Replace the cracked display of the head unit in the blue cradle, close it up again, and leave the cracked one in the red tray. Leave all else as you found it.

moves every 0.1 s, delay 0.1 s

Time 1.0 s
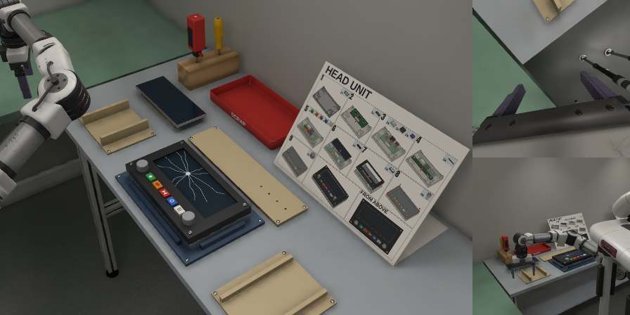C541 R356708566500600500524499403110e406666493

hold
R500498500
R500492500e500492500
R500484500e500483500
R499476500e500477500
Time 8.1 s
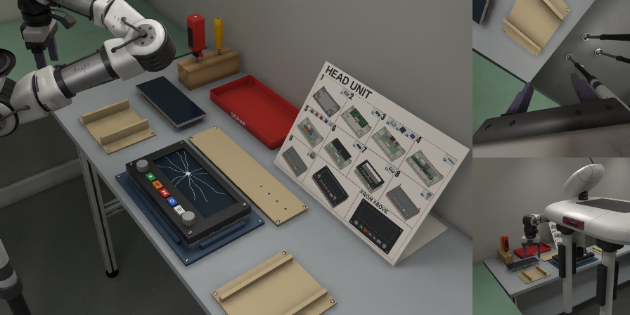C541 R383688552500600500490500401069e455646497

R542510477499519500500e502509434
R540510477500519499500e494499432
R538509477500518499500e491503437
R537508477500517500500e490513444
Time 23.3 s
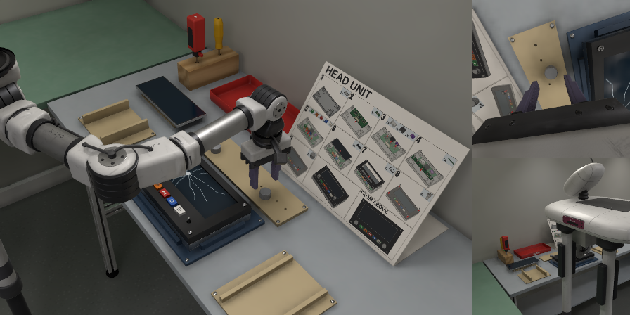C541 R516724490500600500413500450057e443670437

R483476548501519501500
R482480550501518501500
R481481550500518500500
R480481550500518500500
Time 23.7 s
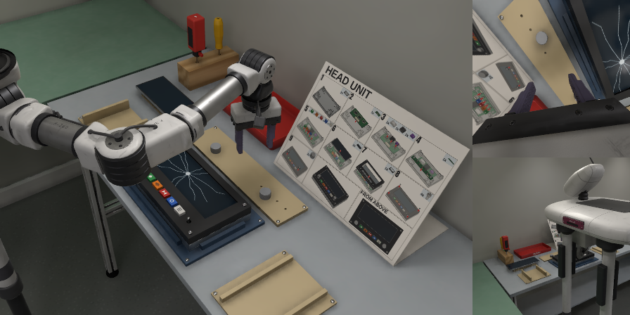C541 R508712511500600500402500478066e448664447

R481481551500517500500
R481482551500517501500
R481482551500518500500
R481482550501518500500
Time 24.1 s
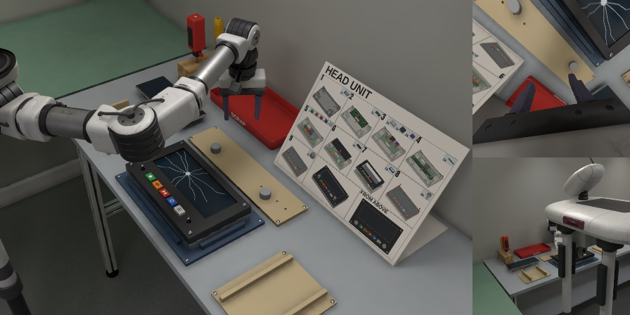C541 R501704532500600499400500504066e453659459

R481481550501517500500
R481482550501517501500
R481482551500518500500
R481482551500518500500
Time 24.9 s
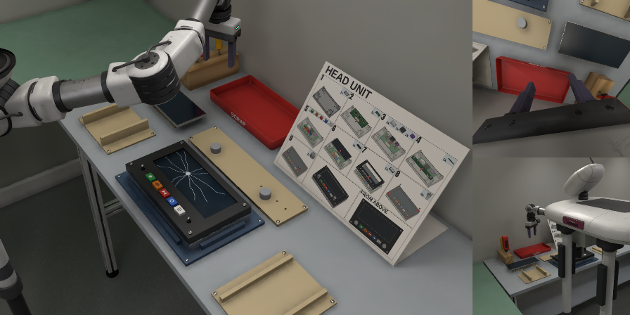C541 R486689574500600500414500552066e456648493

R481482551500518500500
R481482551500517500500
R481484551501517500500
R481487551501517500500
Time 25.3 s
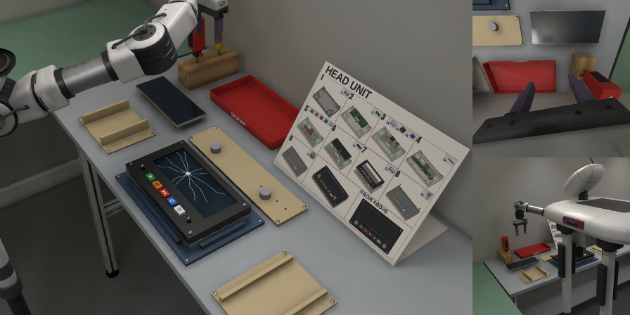C541 R479682592500600500428500569066e453644509

R481491551500513499500
R482495549500507499500
R485499542
R489501531
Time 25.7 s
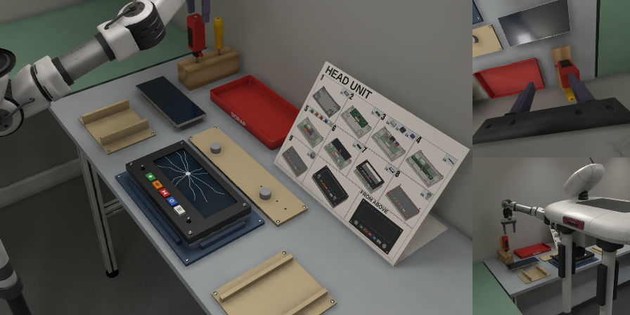C541 R471678616500600500442500582066e442642535

R494502517
hold
hold
hold
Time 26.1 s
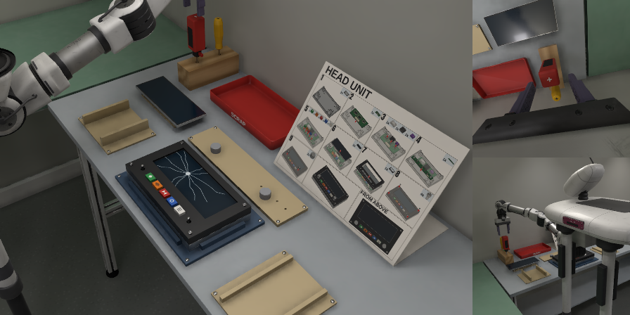C541 R469679622500600500442500582066e439643540

R502514499
R503528498500500501500
R504540498
R502543499
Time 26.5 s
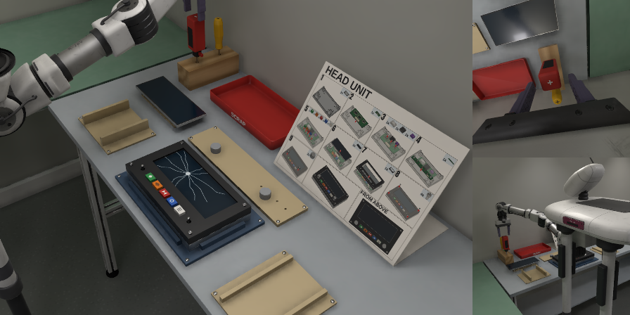C541 R469684621500600500442500582066e441645538

R500538500
R499529500
R500515500
hold
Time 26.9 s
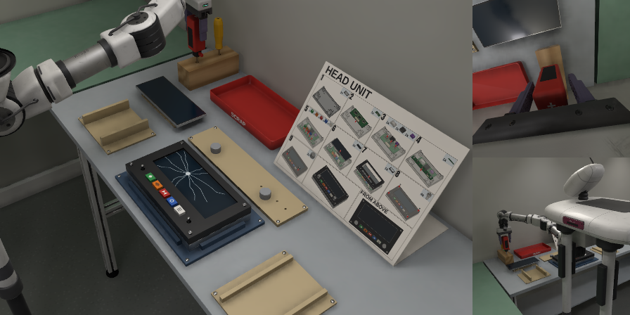C541 R469700621499600500442500582066e445653535

R500500500
R500500500500500500460
R500500500500500500460
R500500500500500500460
hold
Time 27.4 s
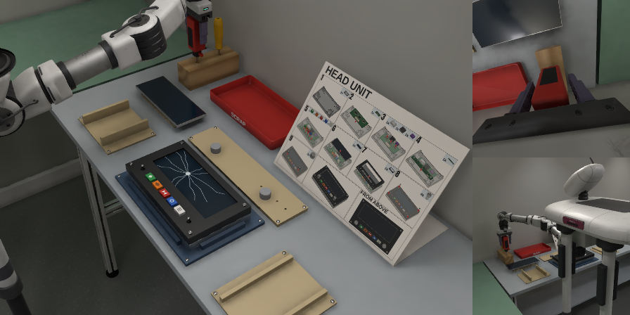C541 R470701621499600500442500582065e445653535

R500500500500500500460
R500500500500500500460
R500500500500500500490
R500500500500500500490
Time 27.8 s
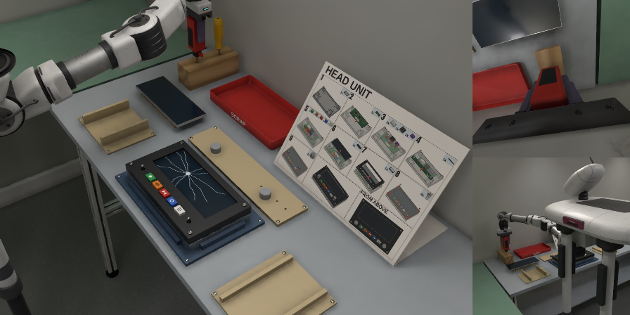C541 R470701621499600500442499582042e445653535

R500500500500500500490
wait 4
R500487500
R500472500
R500457500
R499453499500499500500
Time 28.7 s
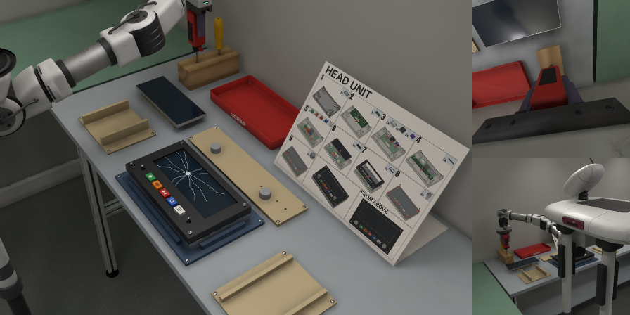C541 R470691621499600500442499582042e443649536

R493457496
R486466492500497500500
R476479486500491499500e509493482
R467489482500485500500e513495475
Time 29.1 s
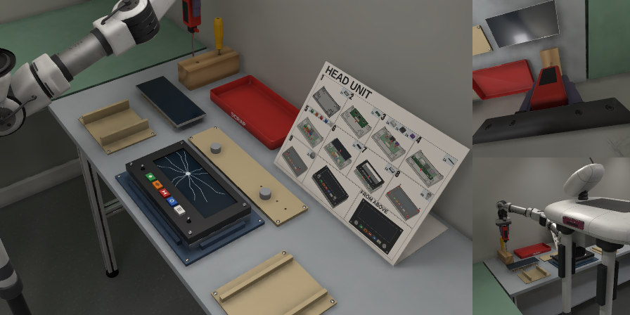C541 R466678619500600500439499580042e441643536

R459497477499481500500e515498470
R454500474499480501500e514498470
R450502473500480501500
R450503473500480501500
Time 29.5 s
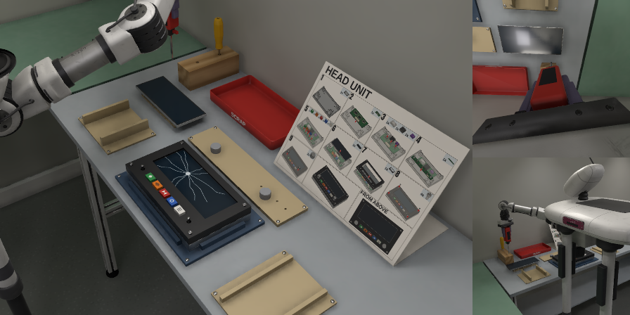C541 R449677610500600500421500561042e447641524

R450503473499480500500
R450503473499480500500
R450503472499480501500
R450503472500479501500
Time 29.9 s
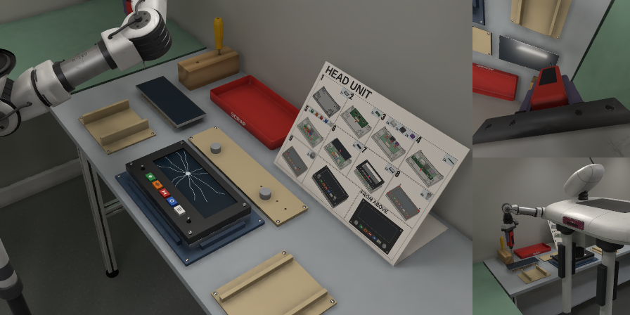C541 R425678598501600500405501533042e451641514

R450503473500479501500
R450503473500480501500
R450503473499480501500e501505503
R450503473499480500500
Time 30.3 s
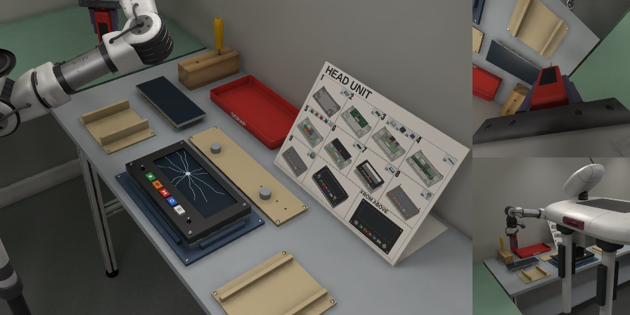C541 R408680588500600500400500508042e451641512

R450503473500480500500
R450502473500480501500
R450502473499479501500
R450503474499479501500
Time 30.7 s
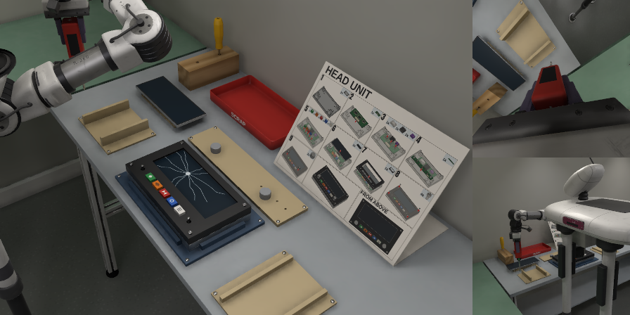C541 R385681576500600500403500475042e450642517

R451504474500480501500
R454507475500480501500e489501526
R459514478500481500500e489504528
R465523482499483500500
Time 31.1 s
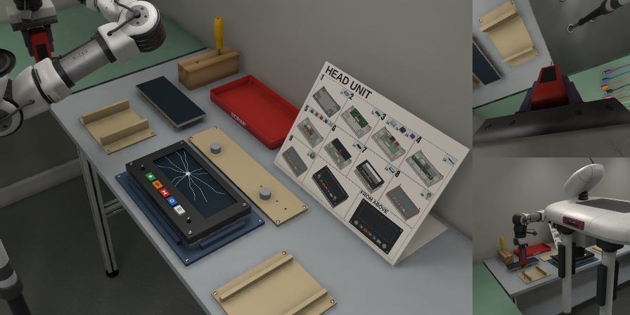C541 R366685566500600500414501449042e446641527

R475536487499490501500
R484547491500496501500
R492554495
R497556499
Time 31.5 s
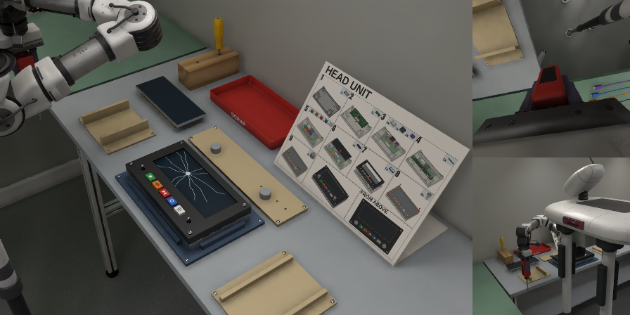C541 R358703562500600500419500441042e444647534

R500555501e503526507
R502552501e503528506
R504543503
R506531504
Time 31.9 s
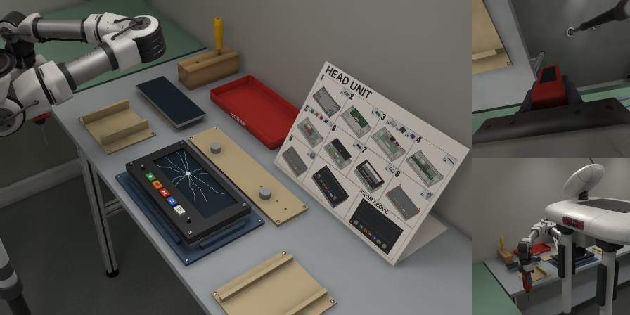C541 R359725563500600500419500441042e445657537

R505516503
hold
hold
R500499500
R501499501
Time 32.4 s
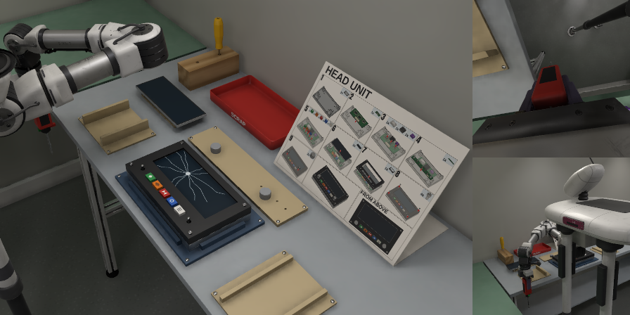C541 R360729563500600500419500442042e445660536

R504498503
R507496505
R508495506
R508496506
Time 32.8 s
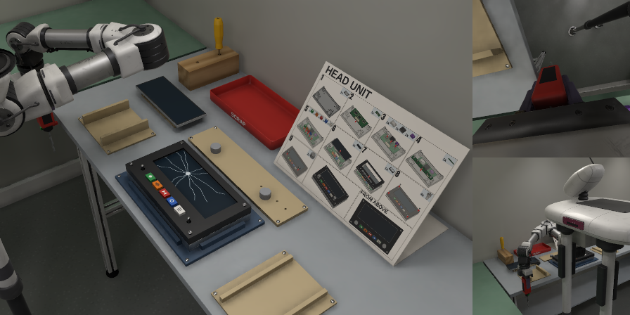C541 R362729565500600500419500442042e446659535

R505497504
hold
hold
hold
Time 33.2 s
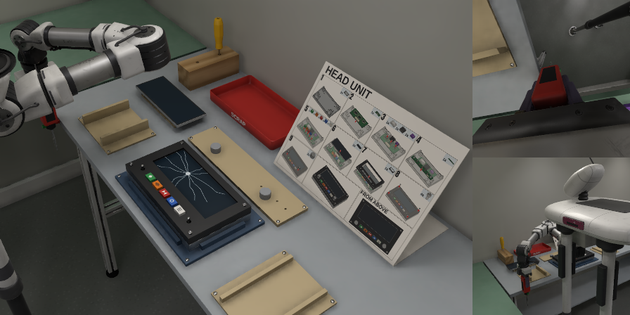C541 R364728566500600500419499442042e447659533

hold
R501499501
R502499502
R502499502
hold
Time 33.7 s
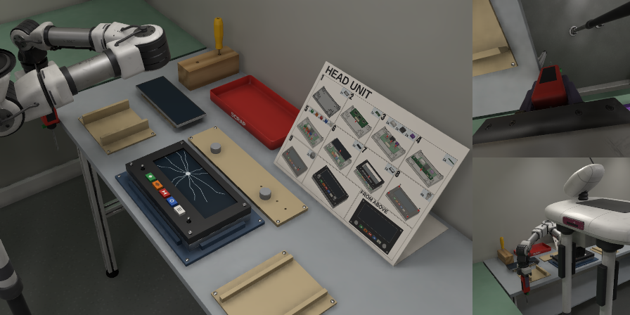C541 R364728567500600500419500442042e447659533

hold
R492492493
R484484488
R485470489
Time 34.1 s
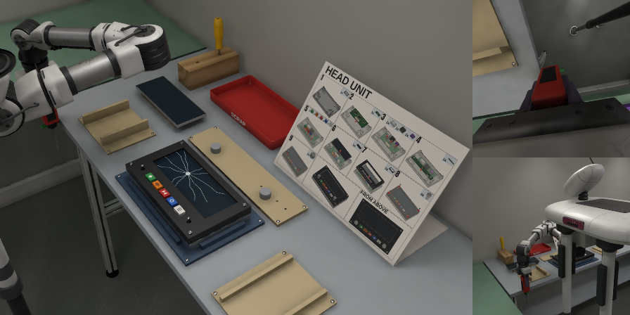C541 R363727566500600500419500442042e447658533

R491458493
R495450496
R496447497
R497445498e494478497
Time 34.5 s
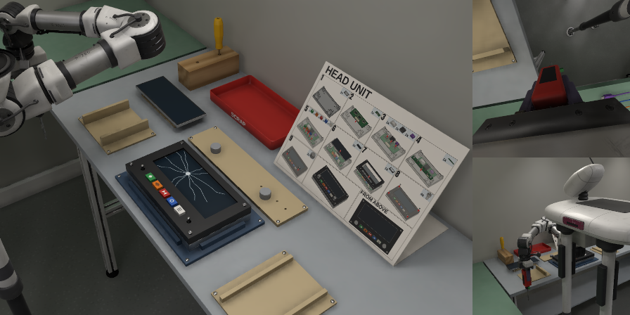C541 R359711562500600500419500442042e444650535

R498445498e496480496
R503449495
R511456490
R523468481
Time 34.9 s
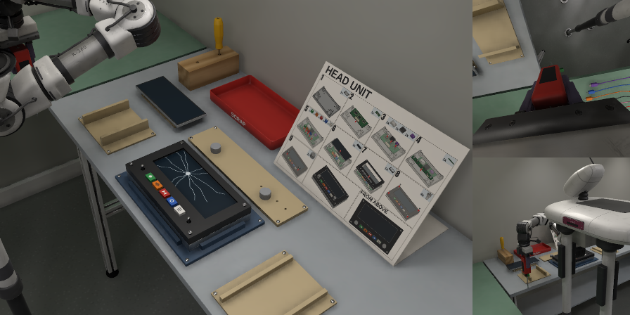C541 R358689561500600500419500442042e443642532

R534479474
R542489470e525511445
R544495468e523509433
R544498467e517503421
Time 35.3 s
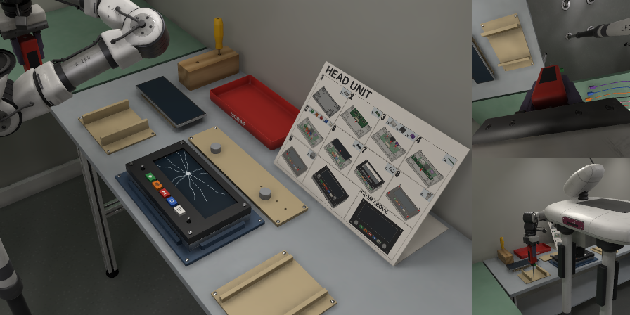C541 R373679550500600501419500442042e453644508

R544499466e508498410
R545499467e498497404
R545499467e488500405
R545499467e479503409
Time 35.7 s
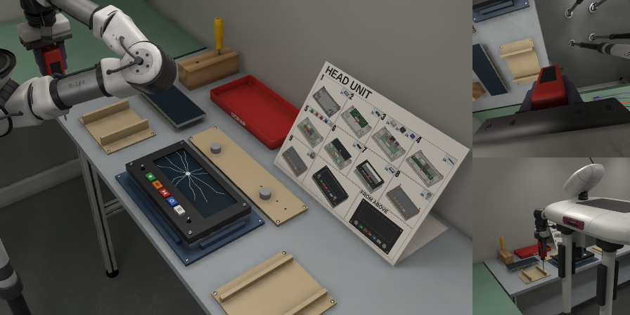C541 R391679536500600500419500442042e453644470

R545499467e470503414
R544499467e462501420
R544499467e456500429
R545499467e452498438
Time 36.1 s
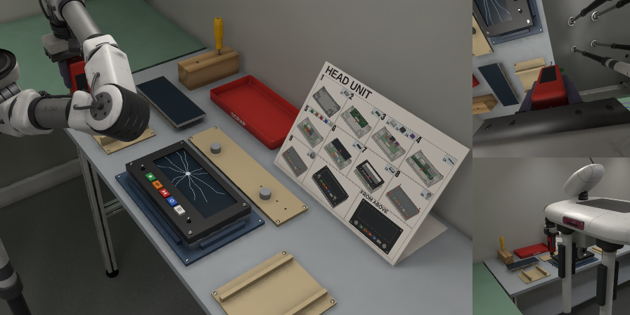C541 R409679522499600500419500442042e438645438

R545499467e450494448
R544499468e452491458
R541501471e460492469
R531508478e470494480
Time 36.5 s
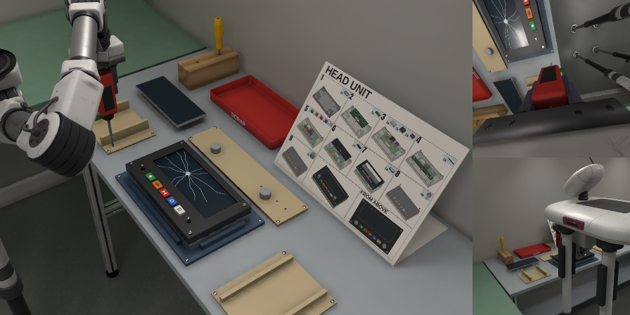C541 R424679510499600500419500442042e423644423

R520513486e483500488
R510510493
hold
hold
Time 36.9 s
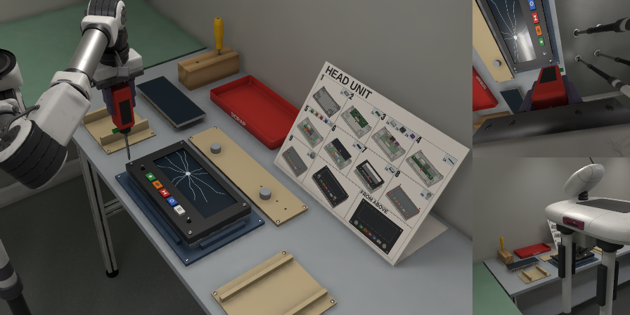C541 R433683503499600500419500442042e415643417

hold
R500502501
R500506501
R500510501
R500511501
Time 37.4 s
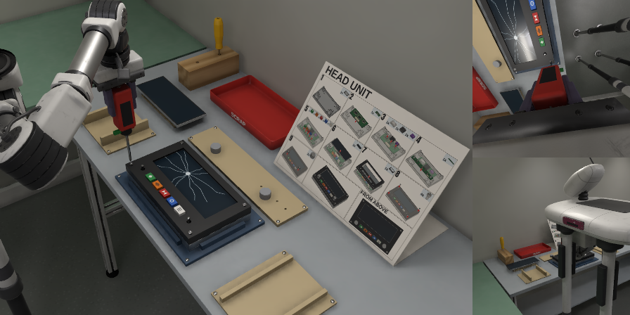C541 R434684503500600500419500442042e415644417

R500511500
R500511500
hold
R501509501500500500500
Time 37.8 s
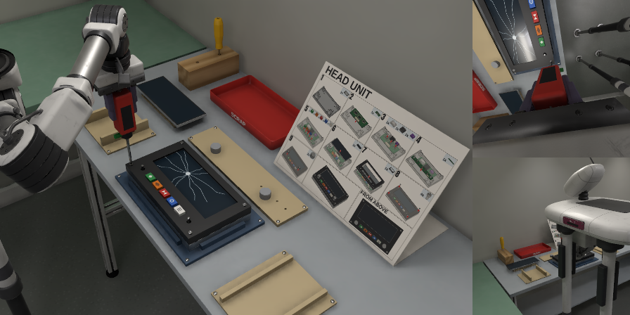C541 R434686503500600500419500442042e416645417

R501508500
R500507500
hold
hold
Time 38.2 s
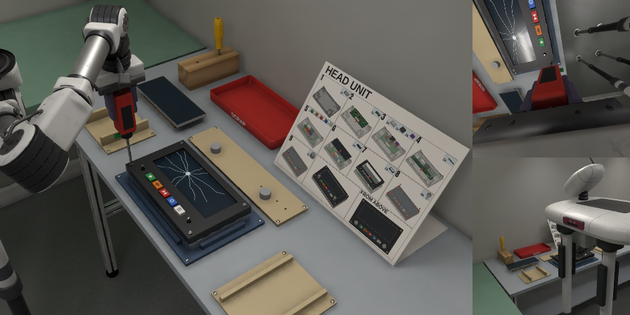C541 R434686503500600500418500442042e416645417

hold
hold
R501507501
hold
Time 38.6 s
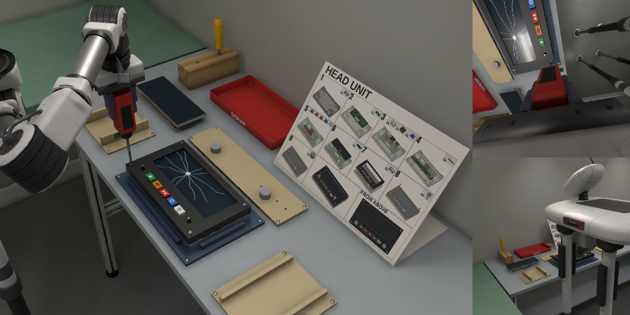C541 R434686503500600500418500442042e415645417

hold
R500507500
hold
R500506500
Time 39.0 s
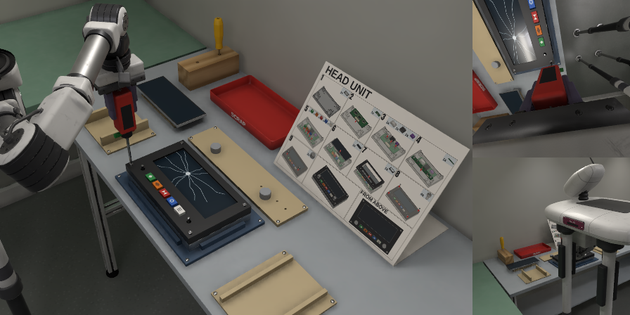C541 R434686503500600500418500442042e416645417

hold
hold
hold
hold
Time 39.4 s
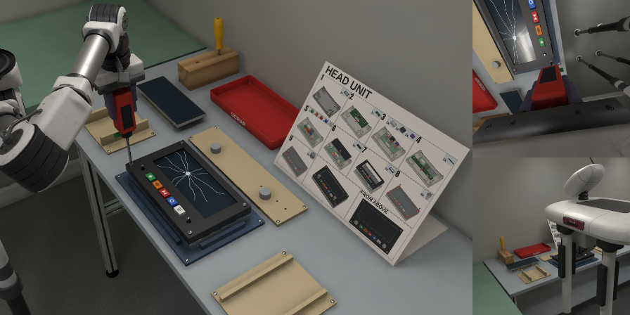C541 R434686503500600500418500442042e415645417

hold
hold
hold
hold
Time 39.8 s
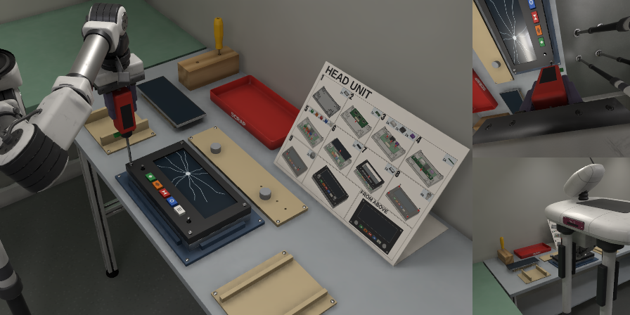C541 R434686503500600500418500442042e415645417

R501507501
hold
R500507500
R500507500
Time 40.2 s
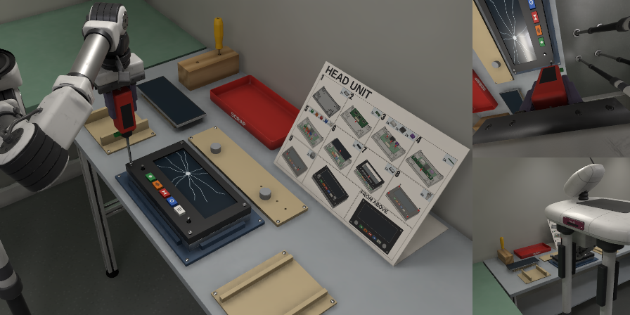C541 R434685503500600500418500442042e416644417

hold
hold
R500506500
hold
